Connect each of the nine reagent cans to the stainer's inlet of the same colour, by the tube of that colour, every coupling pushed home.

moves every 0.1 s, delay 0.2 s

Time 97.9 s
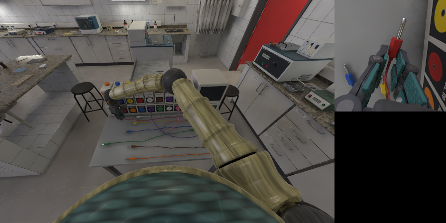C548 R402678395497600501538500592016e508570360

R501494495500518500500e500489499
R501495494500517500500e500490499
R501494494500517500500e500490499
R501493496500517500500e499490499
R500495495500517500500e499490498
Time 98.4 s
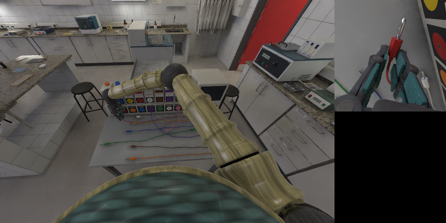C548 R402675392498600502567500574016e508564360

R500495495500517500500e499490498
R501494495500518500500e499489498
R502494494500518500500e500491499
R502495494500517500500e500489498
R502496496500517500500e498491498
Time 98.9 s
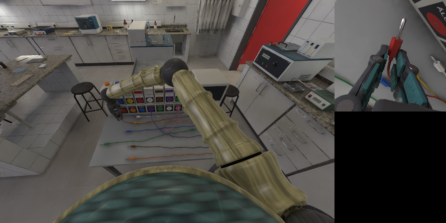C548 R403672390498600503586500551016e507559359

R502500499500517500500
R502505502500517500500
R501506504500517500500
R501506505500516500500
R501510509500510500500
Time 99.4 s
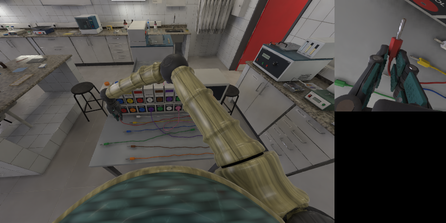C548 R404673390500600504599500517016e505556358

R501514512e499514501
R501510508e501512502
hold
R500499499
hold
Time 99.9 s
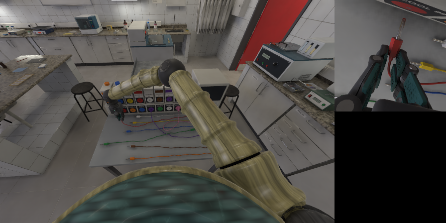C548 R404678393500600503600500508016e504561358

hold
hold
R500500505500501500500
R500501509
R500501511
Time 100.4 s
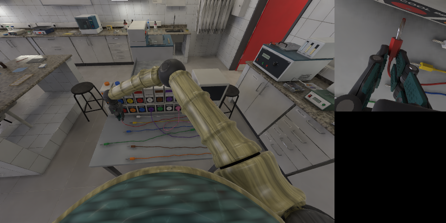C548 R404678394500600504600500508016e504561358

R499500512
R499500512501500501500
R499500510503500501500
R500500507507500501500
R500500506511500501500e496487498
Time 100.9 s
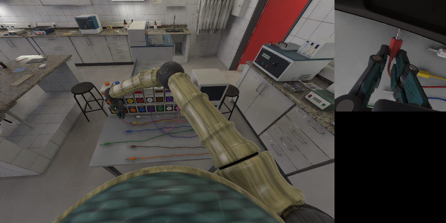C548 R404678400499600504600500507016e503564358

R500501506512500501500
R499500508511500501500
R499498513508500501500
R499497519
R499497524503500500500
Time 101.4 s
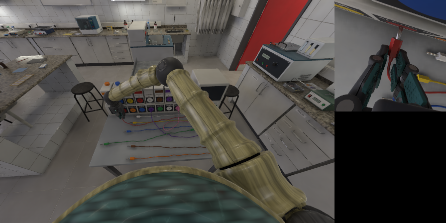C548 R404679400499598518600500507016e500558357

R499498525
R499498525
hold
hold
hold
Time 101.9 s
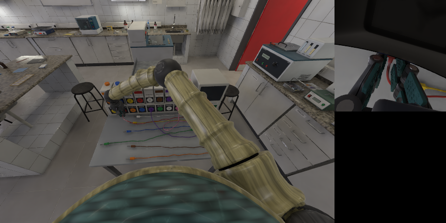C548 R403679405499598519600500507016e500560357

R500499508
R501499504
R501498502
R501498501502500500516
R500498501502500500500
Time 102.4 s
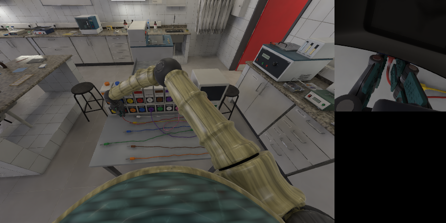C548 R404679404498598520600500507016e500558356

R500499499
hold
R500498499e502500501
R500488494e505492501
R501478488500499500500
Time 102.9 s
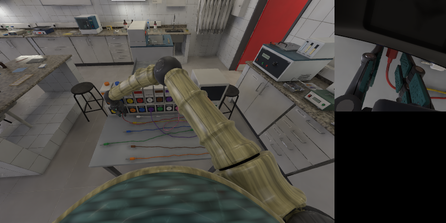C548 R404678405498598521600500507032e500558356

R502476482500496500500
R501481478499491500520
R501487481498487500500
R502492485497484499500
R504495487497482499500e517499506
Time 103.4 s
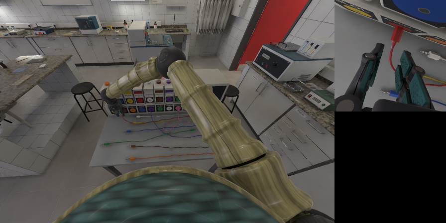C548 R404668396496598521599500517044e504546356

R507496488498482499500e519500507
R511498490498483499500e520500507
R513499493497483499500e522503508
R514500496497482499500e521505508
R514500498498482499500e520504507
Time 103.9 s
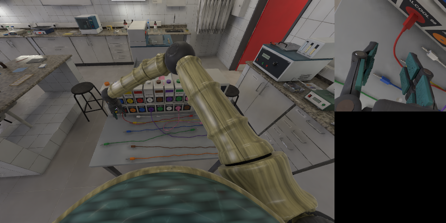C548 R408666390492599515588500548052e514546359

R515500499499483499500e520505507
R515501500498483498500
R516502502498483498500
R515502502498483498500
R515502502499482498500
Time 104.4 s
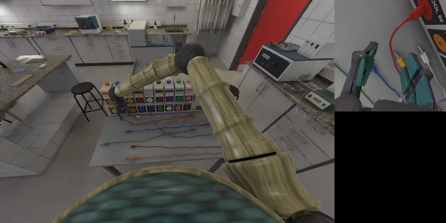C548 R416666389491599508567500575052e525549363

R514502501499482498500e516509505
R515502502499483498500
R515503503499483498500
R514504503499483498500
R514504502499483498500e513507503
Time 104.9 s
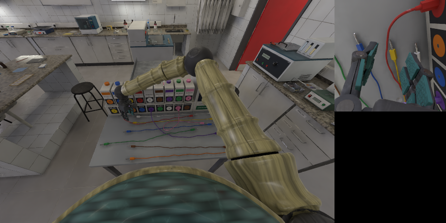C548 R425667391492600503535500594052e533552365

R514504502500483498500e512507503
R514505503500483498500e510508503
R513507502500483497500e507507502
R512509502500484497500
R509514501500490499500
